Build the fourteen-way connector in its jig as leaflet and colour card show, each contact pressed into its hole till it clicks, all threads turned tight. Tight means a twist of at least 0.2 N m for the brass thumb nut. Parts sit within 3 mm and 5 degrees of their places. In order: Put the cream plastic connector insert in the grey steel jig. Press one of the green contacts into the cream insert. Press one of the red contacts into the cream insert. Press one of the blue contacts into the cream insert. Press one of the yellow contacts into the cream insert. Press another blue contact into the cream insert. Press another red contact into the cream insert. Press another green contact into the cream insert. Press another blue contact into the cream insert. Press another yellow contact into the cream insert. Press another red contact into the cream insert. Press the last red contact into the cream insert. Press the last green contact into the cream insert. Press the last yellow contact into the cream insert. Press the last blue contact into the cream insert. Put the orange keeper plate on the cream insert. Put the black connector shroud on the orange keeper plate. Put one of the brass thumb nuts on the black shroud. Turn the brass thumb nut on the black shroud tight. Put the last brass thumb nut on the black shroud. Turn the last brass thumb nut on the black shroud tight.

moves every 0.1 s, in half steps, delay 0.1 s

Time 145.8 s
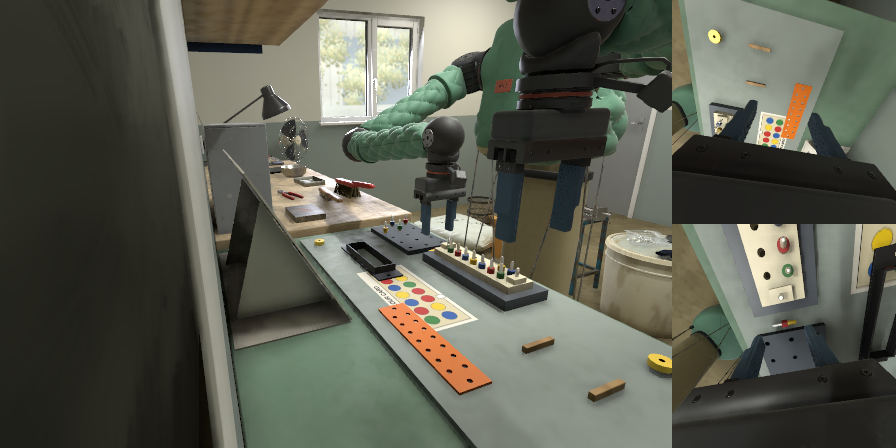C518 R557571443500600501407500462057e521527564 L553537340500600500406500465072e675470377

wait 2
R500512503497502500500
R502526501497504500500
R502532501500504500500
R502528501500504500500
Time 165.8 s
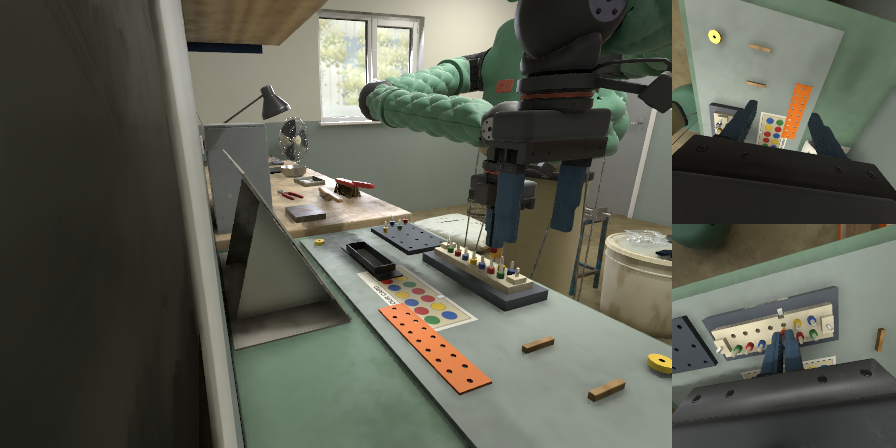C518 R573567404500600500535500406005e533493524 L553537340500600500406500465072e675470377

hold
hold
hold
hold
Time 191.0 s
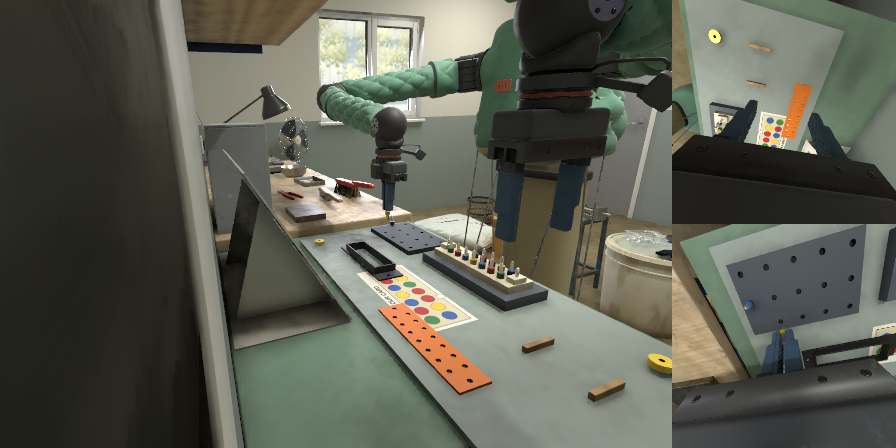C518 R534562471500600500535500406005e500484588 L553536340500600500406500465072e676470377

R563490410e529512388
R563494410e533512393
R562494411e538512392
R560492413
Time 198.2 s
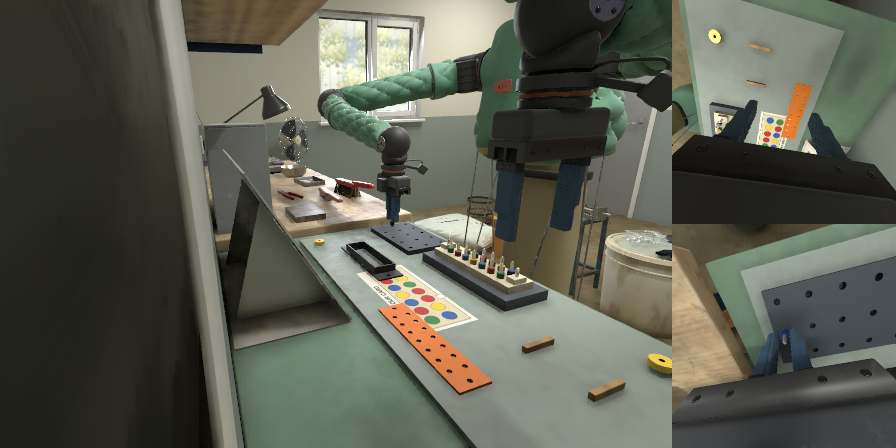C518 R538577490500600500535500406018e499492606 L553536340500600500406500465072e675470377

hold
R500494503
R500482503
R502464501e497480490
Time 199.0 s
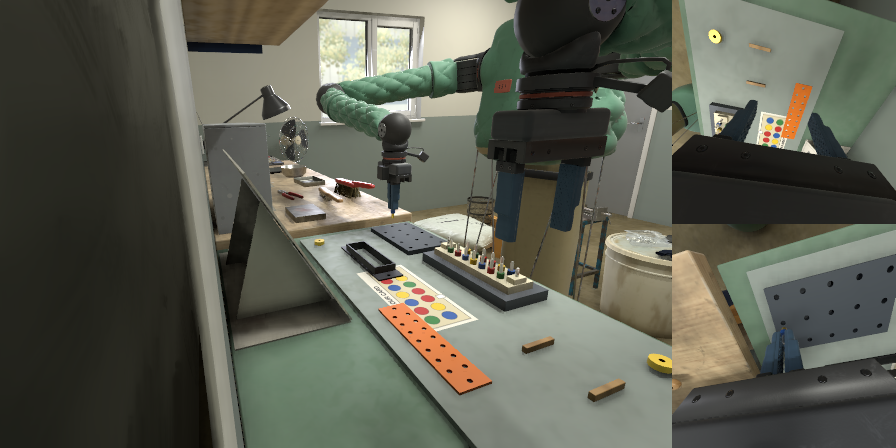C518 R539564488500600500535500406005e498484603 L553536340500600500406500465072e676470377

R539478415
R540490410
R541494409
R540494410
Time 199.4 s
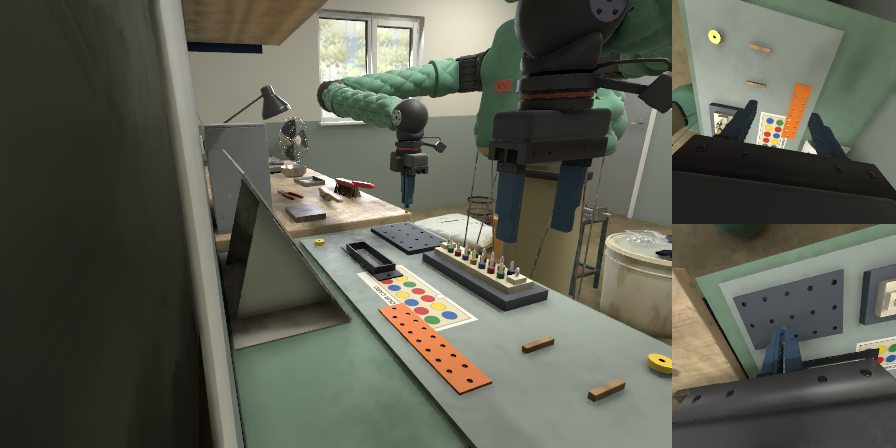C518 R547560468500600501535501406005e501485582 L553537340500600500406500465072e675470377

R542494412
R542494412
R542494412
R540494410
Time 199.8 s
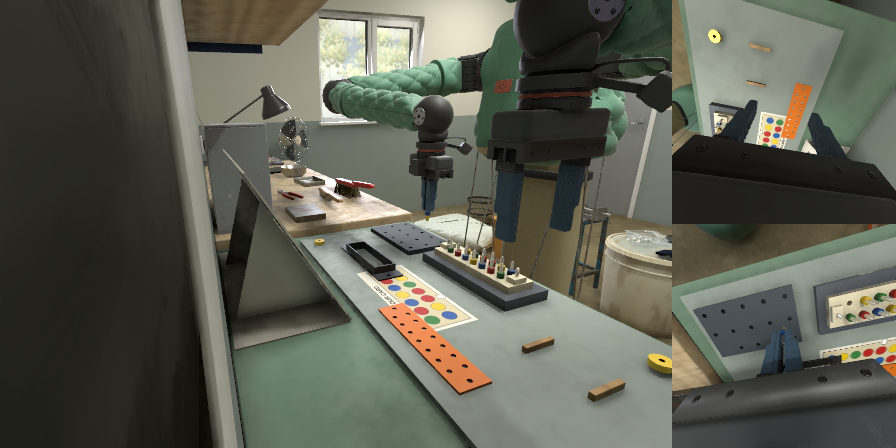C518 R556560448500600501535500406005e508486561 L553536340500600500406500465072e676470377

R539496412
R535500424
R527514445
R516528467
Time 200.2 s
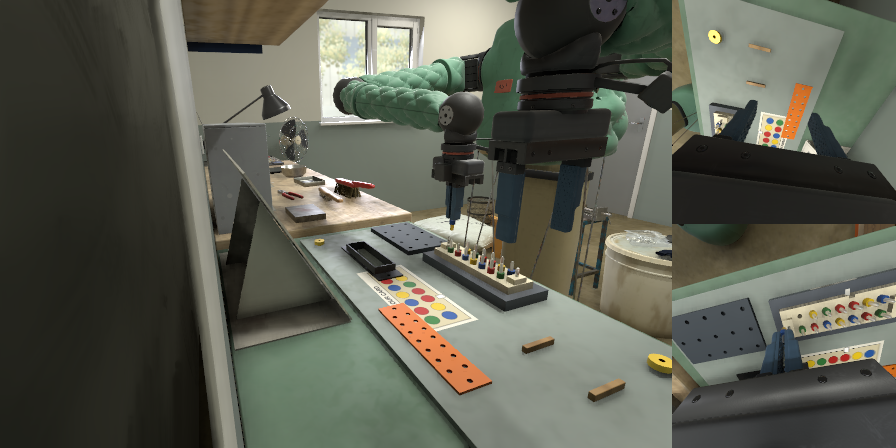C518 R564560429500600501535501406005e517488545 L553537340500600500406500465072e675470377

R507536487
R501530498
R500518503
hold
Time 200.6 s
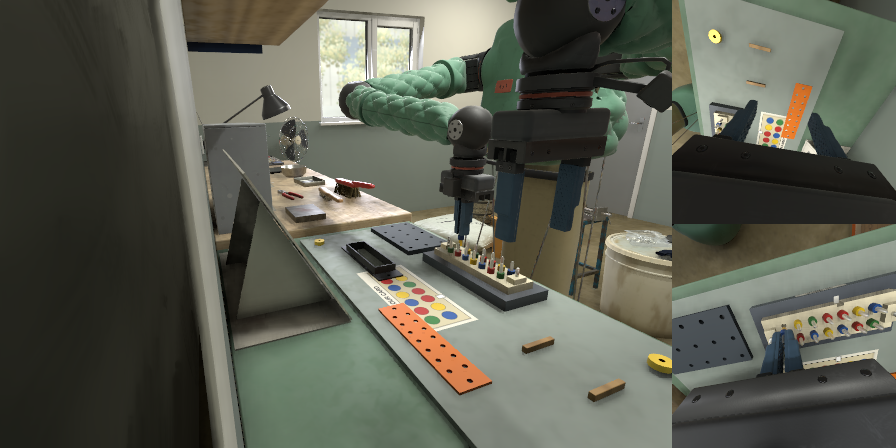C518 R565568426500600500535500406005e519491543 L553536340500600500406500465072e675470377

hold
hold
R502498504
R500502503
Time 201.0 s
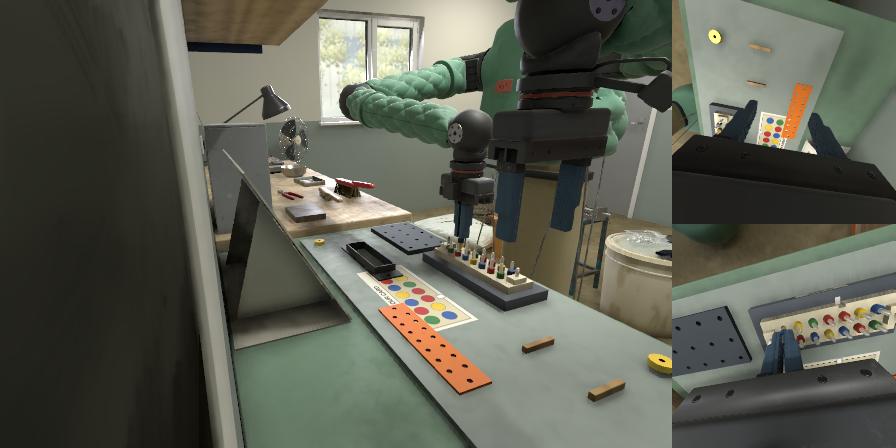C518 R565568426500600500535500406005e519491543 L553537340500600500406500465072e676470377

R500506503
R500506503
R500506503
R500508503
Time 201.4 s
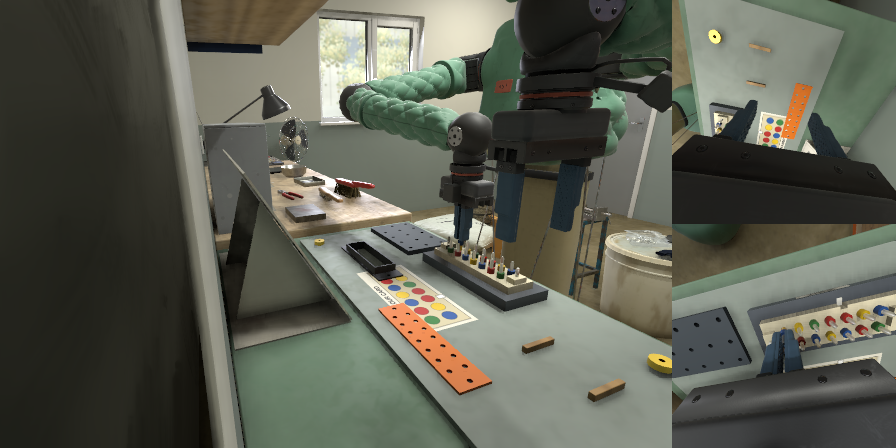C518 R565570426500600500535500406005e519492543 L553537340500600500406500465072e676470377

R502508504
R502506504
R500506503
R500506503
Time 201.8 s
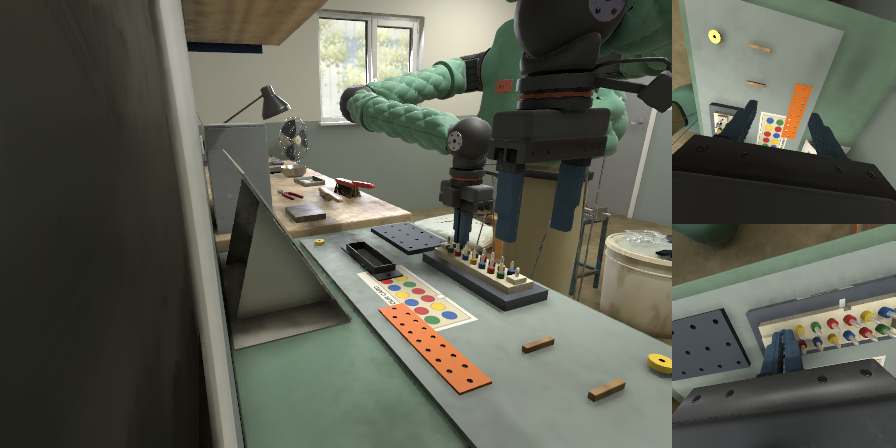C518 R565572426500600500535500406005e519494543 L553537340500600500406500465072e676470377

R502508504
R502512504
R502516504
hold
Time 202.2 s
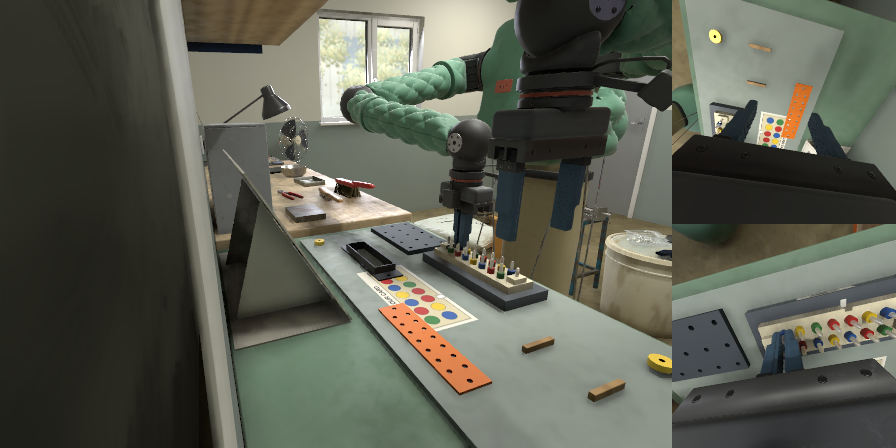C518 R565573426500600500535500406005e520494542 L553536340500600500406500465072e675470377

hold
R500510503
hold
L499498504500500500496
R500502503 L489508509
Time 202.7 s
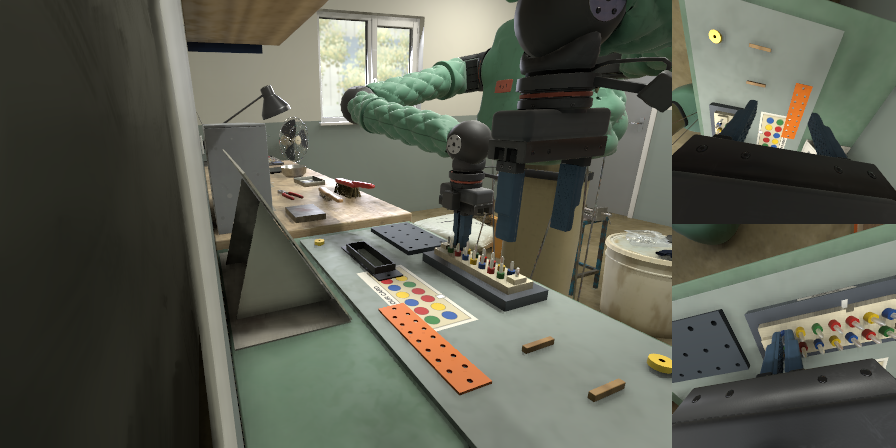C518 R565573426500600500535500406005e520494542 L553537340500600500406500465072e675470377

R500496503500500500510 L476524517
R500496503500500500508 L462542529
R500492503 L451554537
R502474504 L445560542
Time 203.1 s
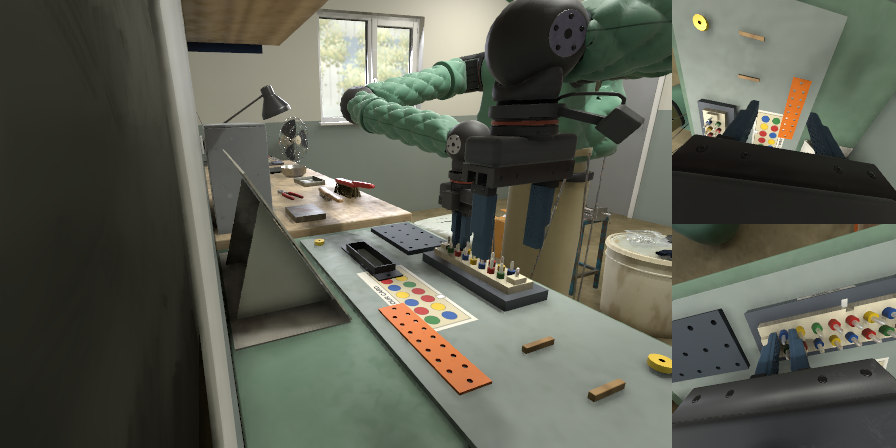C518 R565573426500600500535500406013e519494543 L545546345500600501406500465068e667474379

R501450506 L442564542
R485428507 L446566540
R466416510 L453564535
R438428517 L469558522
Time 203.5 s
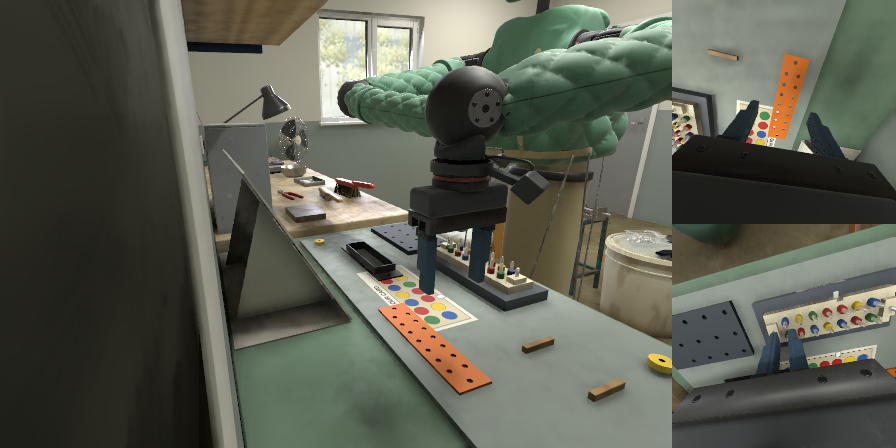C518 R561559427500600500535500406013e517486545 L533561353500600501406501465068e655481382

R414444524 L483552513
R401454527 L494546508
R404454524 L499532504
R404454524 L502518504
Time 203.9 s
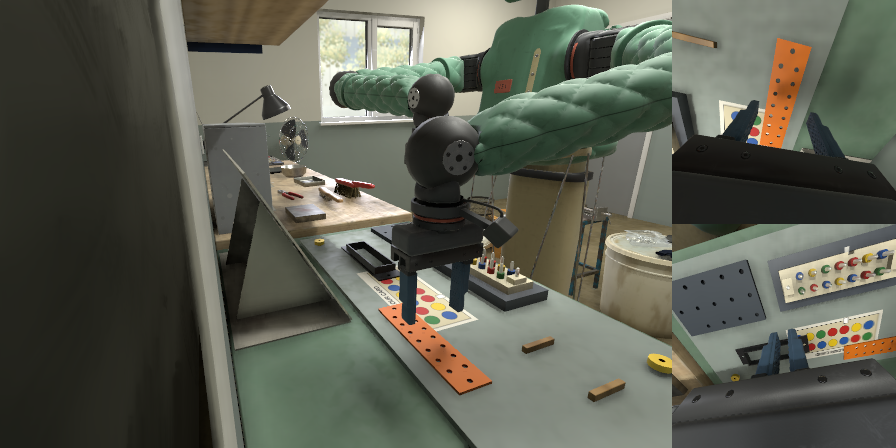C518 R541549432500600500535500406013e510480555 L531572354500600500406500465068e652486384

R401454525
R408456525
R414458524
R432468520
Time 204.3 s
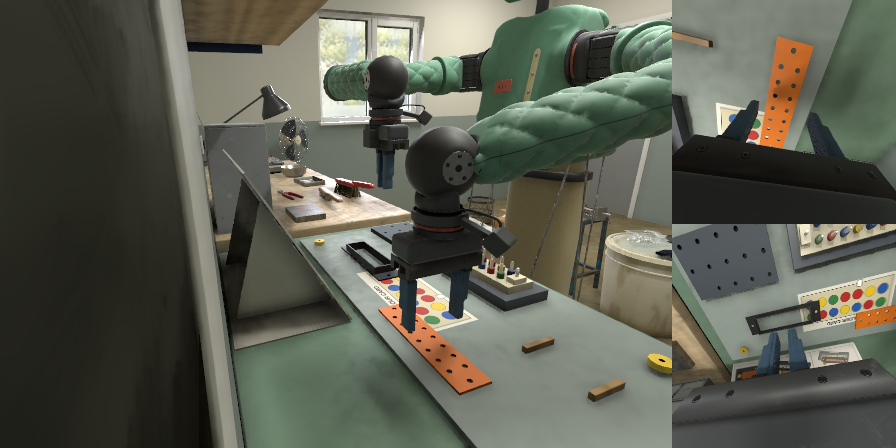C518 R520540437500600500535500406013e506475563 L531573354500600500406500465068e652487384

R451476514
R478486506
hold
hold
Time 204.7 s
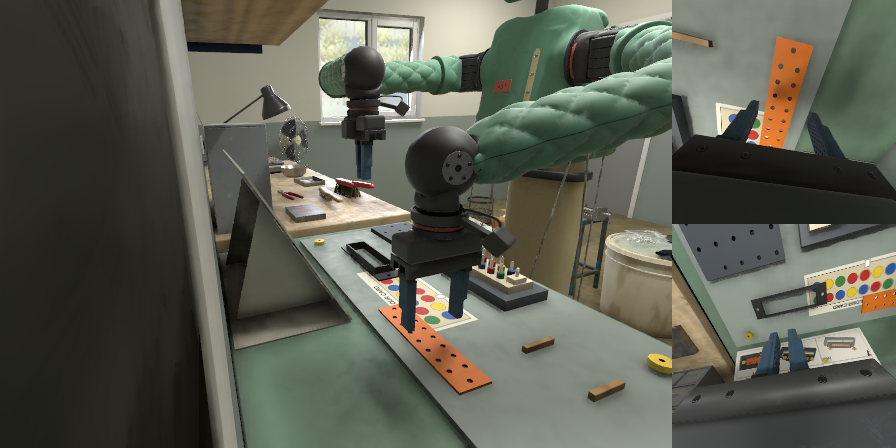C518 R514537438500600500535500406013e505473565 L531573354500600500406500465068e652487384

R502498504
hold
hold
hold
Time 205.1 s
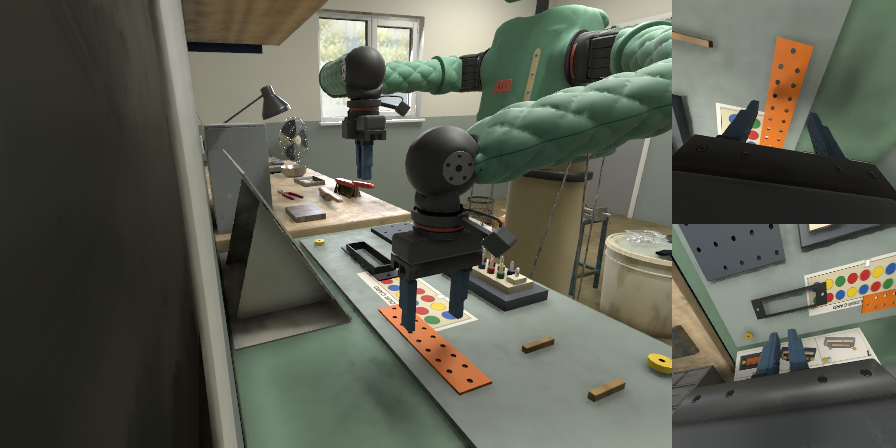C518 R514537438500600500535500406013e505473565 L530573354500600500406500465068e652487384

L502494501
hold
L503496502
hold
hold
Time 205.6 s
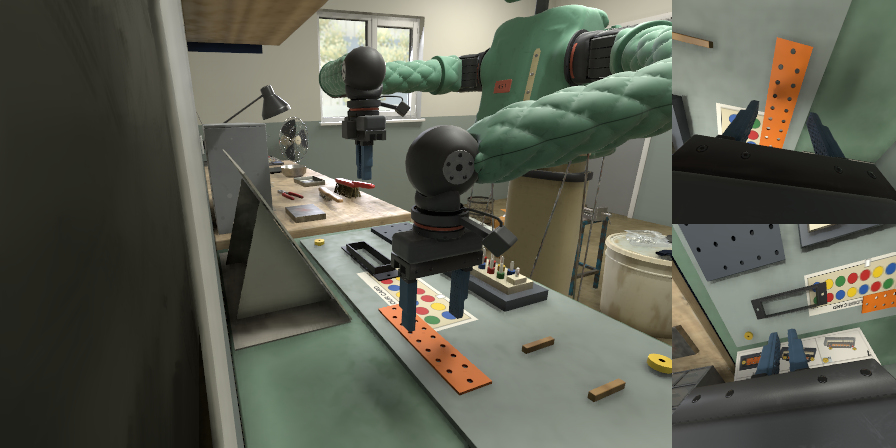C518 R514537438500600500535500406013e505473565 L531573354500600500406500465068e652487384

L504510505
L507524507
L507536507
L504538505e466526517
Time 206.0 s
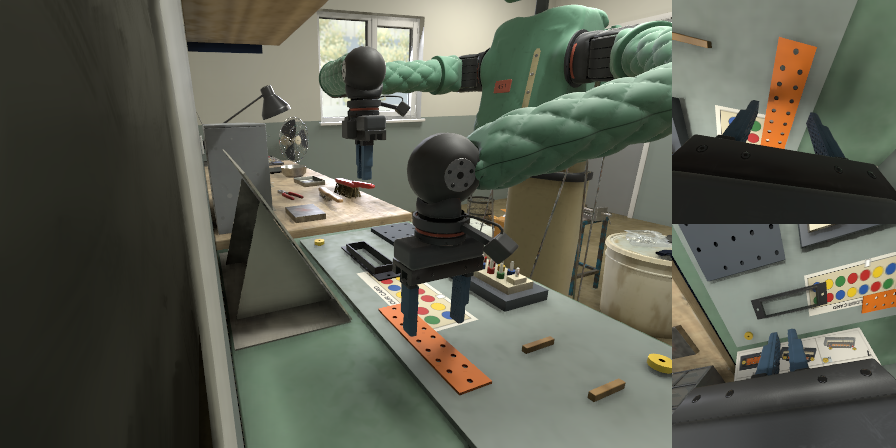C518 R514537438500600500535500406013e505473565 L532577355500600500406500465068e652489385

L502532504
L500520503
L502510504
hold
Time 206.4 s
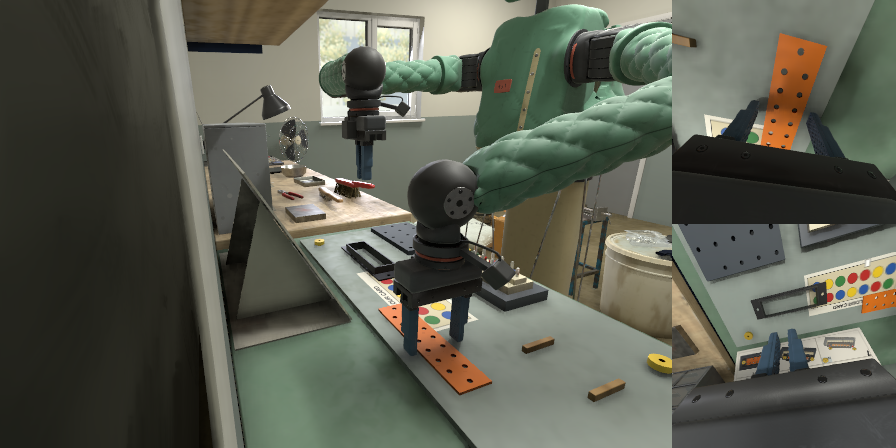C518 R514537438500600500535500406013e505473565 L532584355500600500406500465068e651491385

L502496504500500500460
L503496502500500500460
L503496502498500499460
L500496503498500499460
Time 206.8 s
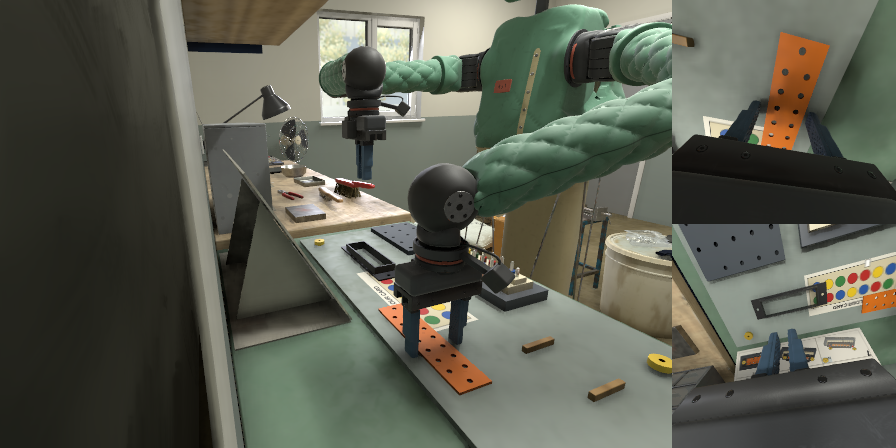C518 R514537438500600500535500406013e505473565 L532584355500600500406500465049e651491385

L500496503500500500490
L500496503500500500490
L502496504500500500490
hold
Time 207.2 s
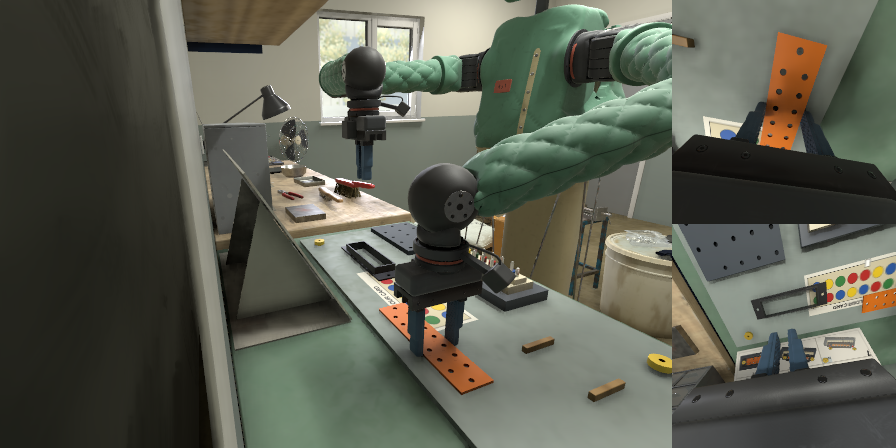C518 R514537438500600500535500406013e505473565 L532584355500600500406500465049e651491385

hold
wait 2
L500478503
L500458503
L500432503
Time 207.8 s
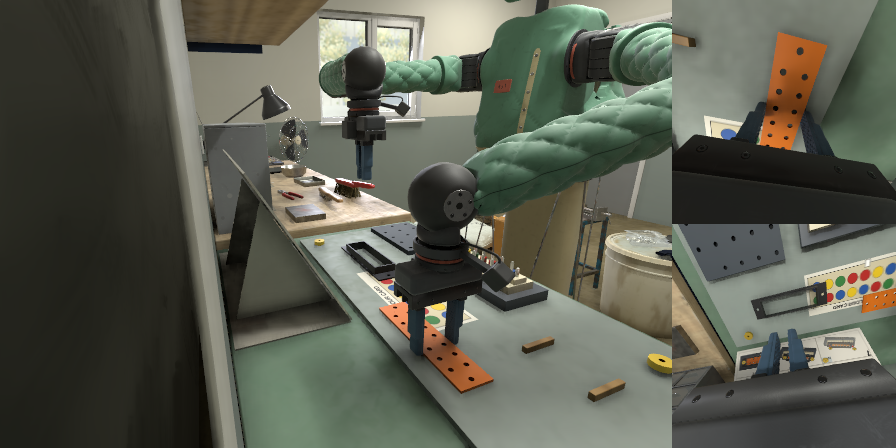C518 R514537438500600500535500406013e505473565 L532582355500600500406500465049e652489385

L504414505
L515406521
L529416538
L546448563
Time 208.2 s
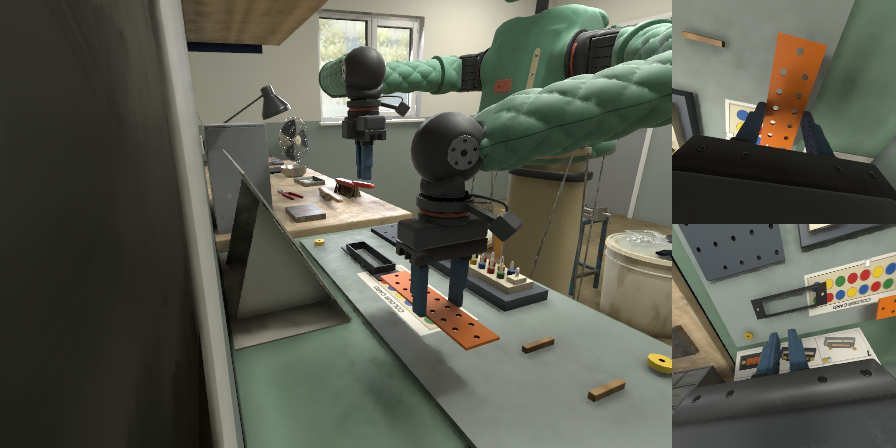C518 R514537438500600500535500406013e505473565 L534564358500600500406500465049e659481381

L560478580
L568496591e545496488
L567498592e546498491
L567498592e542506493
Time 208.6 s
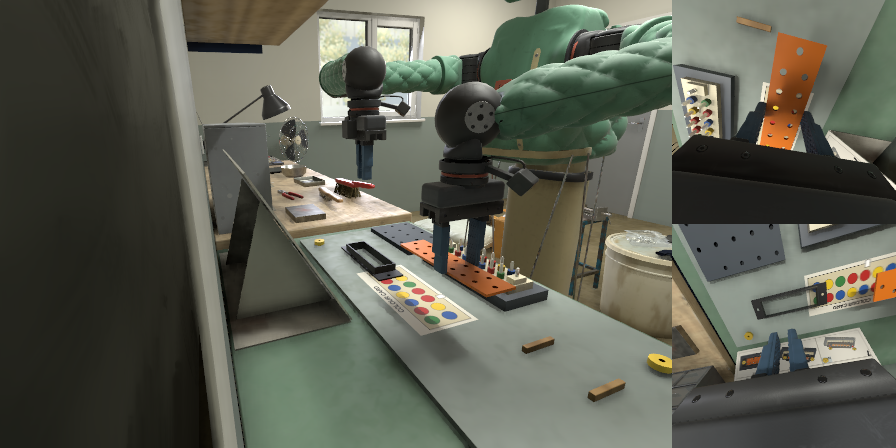C518 R514537438500600500535500406013e505473565 L545560372500600500406499465049e670479378

L566498590e541506495
L566498590e535506496
L565498591e534508497
L557506578e523512499
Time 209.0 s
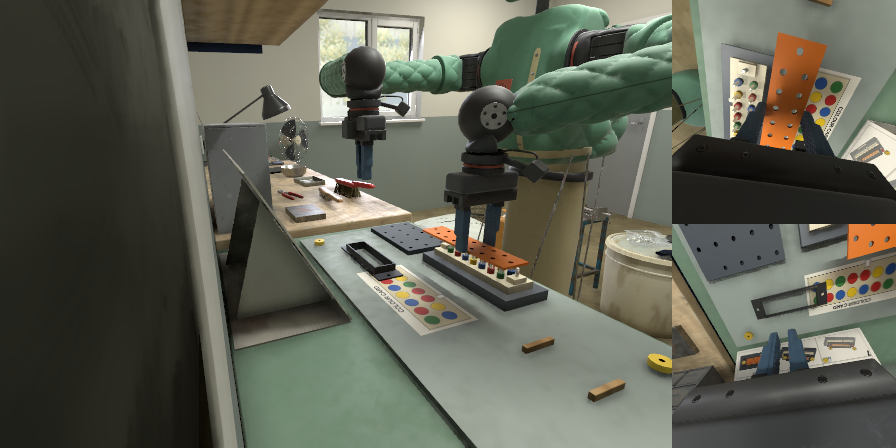C518 R514537438500600500535500406013e505473565 L561560394500600500406500465049e686478376

L546514566e513510499
L530526541
L513530519
L504520508500500500500
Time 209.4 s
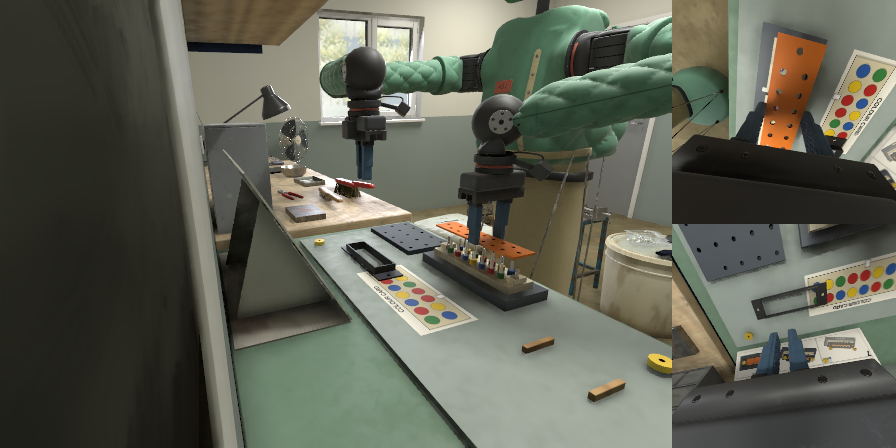C518 R514537438500600500535500406013e505474565 L569564405500600500406500465049e690479376

hold
hold
hold
hold
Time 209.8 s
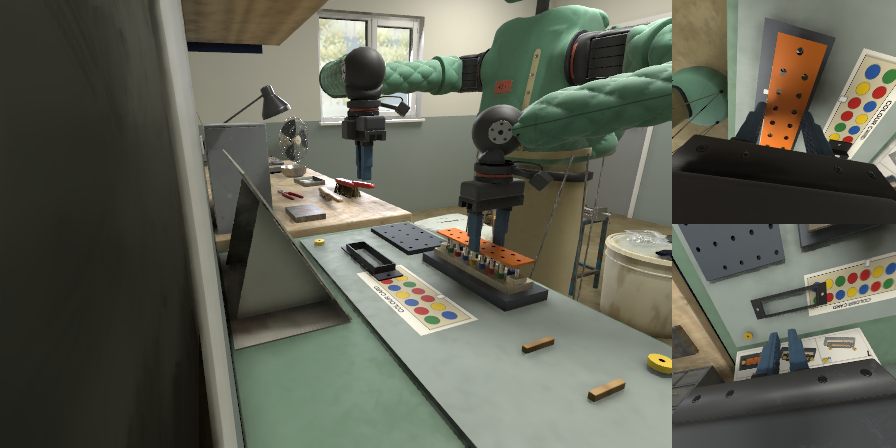C518 R514537438500600500535500406013e505473565 L570567406500600500406500465049e690480376

hold
hold
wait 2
L500498503
hold
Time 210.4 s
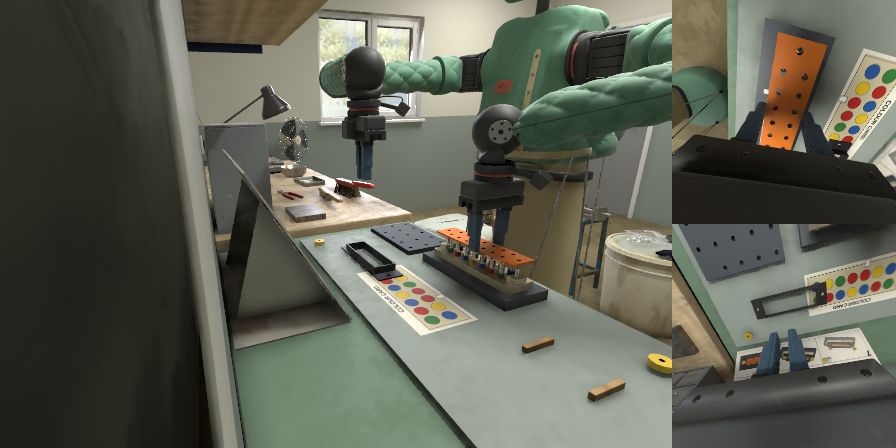C518 R514537438500600500535500406013e505473565 L570567405500600500406500465049e690480376

hold
hold
L502498501
L502502501
L502506501
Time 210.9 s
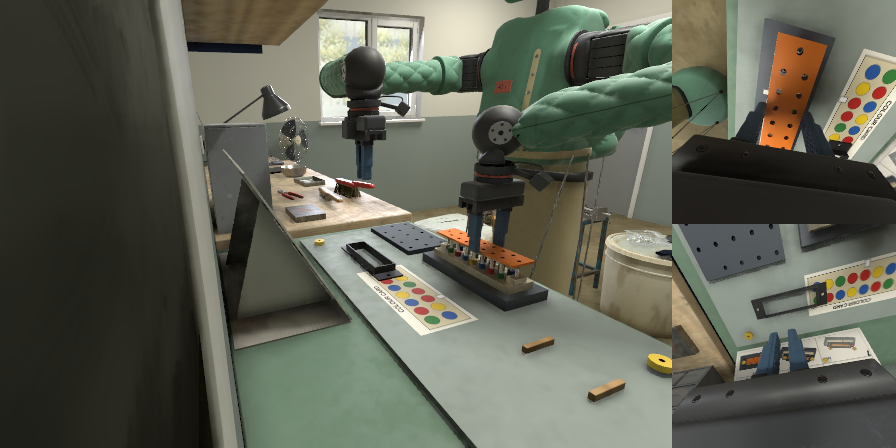C518 R514537438500600500535500406013e505473565 L570567405500600500406500465049e690481376

L502506501
L500506503
L500506503
L500508503
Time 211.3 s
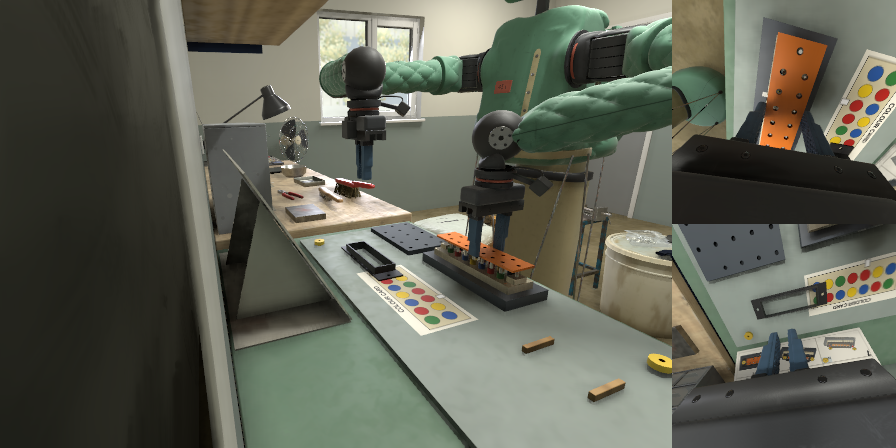C518 R514537438500600500535500406013e505473565 L570570405500600500406500465049e689482376

L502508504
L502506504
L500506503
L500506503
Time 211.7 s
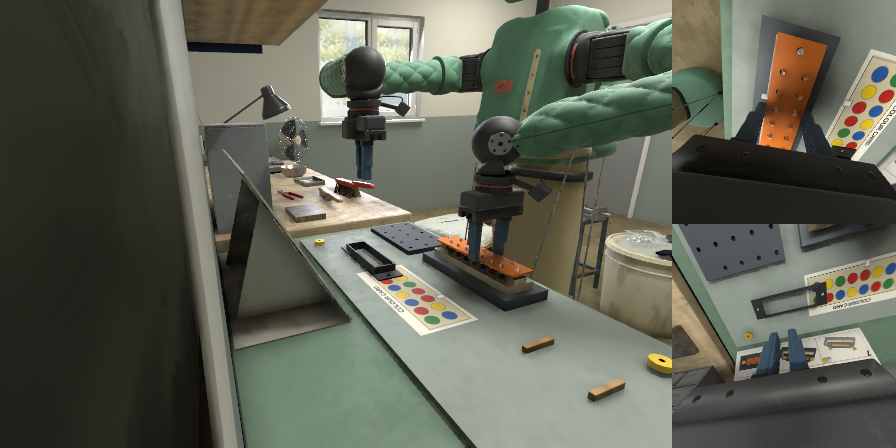C518 R514537438500600500535500406013e505473565 L570572405500600500406500465049e689482376

L500506503
L500506503
L500496503500500500500
hold
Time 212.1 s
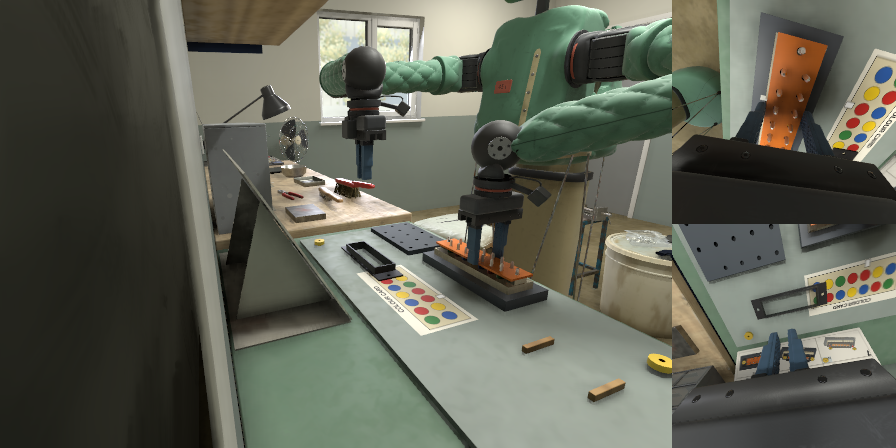C518 R514537438500600500535500406013e505473565 L570573405500600500406500465049e689483376

hold
hold
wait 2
L504500505500502500500
L504502508
